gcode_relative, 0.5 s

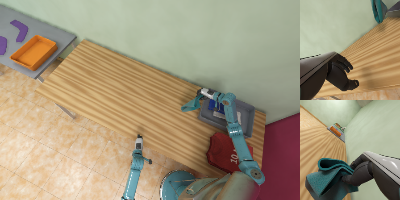R 664 -271 333, 26 9 -96, 91 30 28, 6, tips 18 31 126, 22 53 126, 4 52 126. L 578 249 162, 23 -12 -97, -86 43 -26, 37, tips 15 -21 124, 21 -73 126, 4 -73 125. Base. Camera 403 354 1296, 36 -26 -90, -45 -89 8

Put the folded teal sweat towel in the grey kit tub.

T1 G91 G1 X-19.9 Y-86.0 Z0.4 A0.2 B-1.6 C3.8 S0.2
T2 G91 G1 X0.0 Y0.0 Z0.0 A0.0 B0.0 C0.0 S36.8
